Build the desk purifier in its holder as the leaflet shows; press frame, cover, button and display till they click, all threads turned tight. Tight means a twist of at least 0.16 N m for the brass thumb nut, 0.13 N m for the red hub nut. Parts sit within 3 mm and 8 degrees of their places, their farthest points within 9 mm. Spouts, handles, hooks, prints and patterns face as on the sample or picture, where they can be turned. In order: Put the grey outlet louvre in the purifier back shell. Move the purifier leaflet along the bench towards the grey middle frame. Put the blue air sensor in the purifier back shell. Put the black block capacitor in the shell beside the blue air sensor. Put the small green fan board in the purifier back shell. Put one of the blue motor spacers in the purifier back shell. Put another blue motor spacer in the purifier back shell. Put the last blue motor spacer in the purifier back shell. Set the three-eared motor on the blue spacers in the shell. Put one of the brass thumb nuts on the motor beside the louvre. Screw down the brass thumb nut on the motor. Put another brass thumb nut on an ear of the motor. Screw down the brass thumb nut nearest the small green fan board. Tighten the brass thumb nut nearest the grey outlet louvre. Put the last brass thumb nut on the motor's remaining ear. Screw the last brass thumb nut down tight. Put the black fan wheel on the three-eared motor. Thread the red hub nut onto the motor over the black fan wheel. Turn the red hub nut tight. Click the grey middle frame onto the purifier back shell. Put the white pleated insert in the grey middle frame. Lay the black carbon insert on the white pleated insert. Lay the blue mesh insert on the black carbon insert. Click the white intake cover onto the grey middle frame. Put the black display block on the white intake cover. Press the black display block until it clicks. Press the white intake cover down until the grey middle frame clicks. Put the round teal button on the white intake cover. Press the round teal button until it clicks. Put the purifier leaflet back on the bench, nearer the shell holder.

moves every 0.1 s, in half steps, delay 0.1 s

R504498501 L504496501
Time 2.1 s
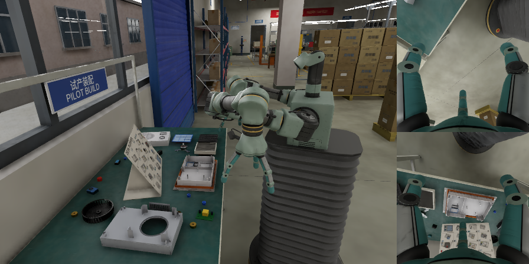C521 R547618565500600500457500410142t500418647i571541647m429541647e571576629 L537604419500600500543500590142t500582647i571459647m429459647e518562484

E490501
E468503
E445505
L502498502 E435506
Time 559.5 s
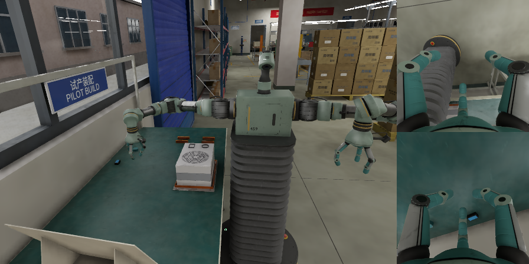C521 R400661577497600501409498458042t500471646i525515646m475515647e457599625 L653625471500600500530500405093t500555646i547473646m453473646e713583502

B505494519
hold
hold
hold
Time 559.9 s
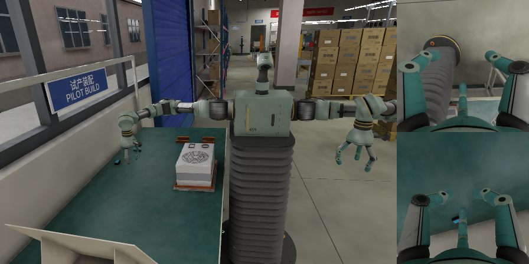C521 R397661567497600501411498454042t500471646i525515646m475515647e450599615 L655624474500600500534500406093t500555646i547473646m453473646e714583508

hold
hold
R487498510
R471498526
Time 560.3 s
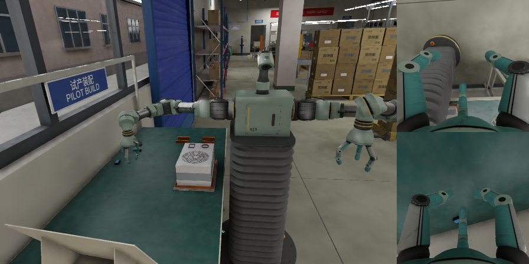C521 R398661567497600501411498454042t500471646i525515646m475515647e450599615 L655624474500600500534500406093t500555646i547473646m453473646e714583508

R446496547
R424494564500500502500
R403494577
R396494584501502504500
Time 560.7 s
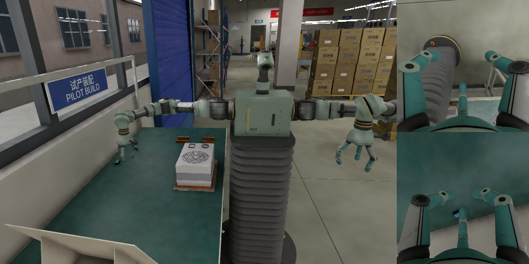C521 R388661575497600501411498454042t500471646i525515646m475515647e449597614 L655624474500600500534500406093t500555646i547473646m453473646e714583508

R399496580
R409498574
R433506555
R458518536
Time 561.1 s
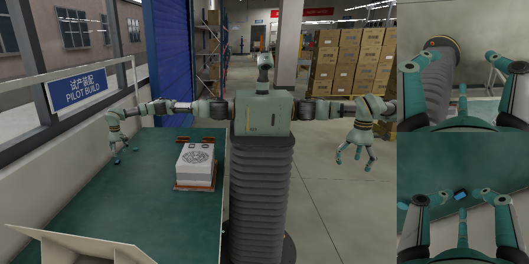C521 R372661587496600501411497455042t500471646i525515646m475515647e443595605 L655624474500600500534500406093t500555646i547473646m453473646e714583508

R480528519
R493532509
R499524504
R502512502
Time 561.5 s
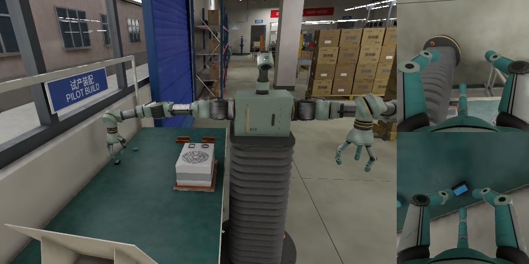C521 R368666590496600501411496455042t500471646i525515646m475515647e440597597 L655624474500600500534500406093t500555646i547473646m453473646e714583508

hold
hold
hold
R504516499500498502500e503518504
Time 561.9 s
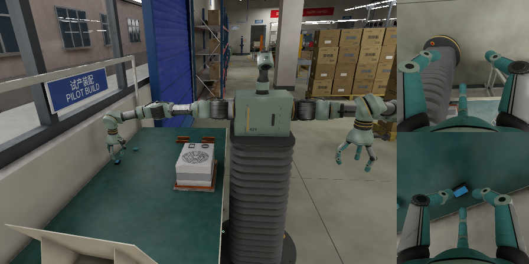C521 R368667590495600501411496455042t500471646i525515646m475515647e440598597 L655624474500600500534500406093t500555646i547473646m453473646e714583508

R506534499500496502500
R506550499
R504548499
R502534502
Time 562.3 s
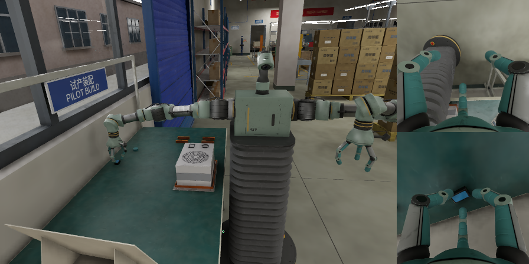C521 R368673590495600501412496454042t500471646i525515646m475515647e441602597 L655624474500600500534500406093t500555646i547473646m453473646e714583508

hold
hold
R502498502t500504500i497498500m503498500
Rt500511500i490494500m510494500
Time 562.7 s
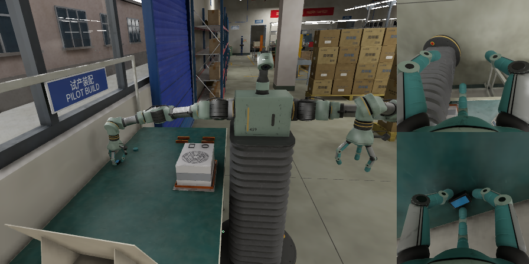C521 R368676590495600501412496454042t500471646i525515646m475515647e440604596 L655624474500600500534500406093t500555646i547473646m453473646e714583508

Rt500511500m510494500
Rt500504499i494497498m506496498
Rt500509495i488493493m513492493
Rt500515492i481489489m520488488
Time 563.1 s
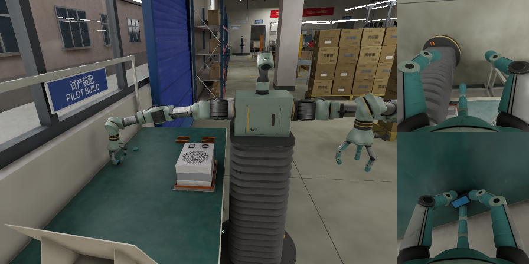C521 R368676590495600501412496454027t500478647i519510646m481511647e440604596 L655624474500600500534500406093t500555646i547473646m453473646e714583508

Rt500516492i481489489m521488488
Rt500510496i488494494m514492493
Rm513492493
hold
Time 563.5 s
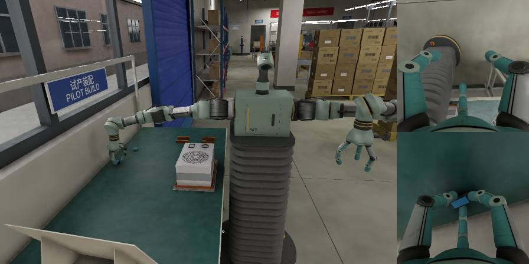C521 R368676590495600501412496454024t500479646i517509645m482511646e440604596 L655624474500600500534500406093t500555646i547473646m453473646e714583508

hold
R506478499
R513460492500496500500
R533448476500476500500
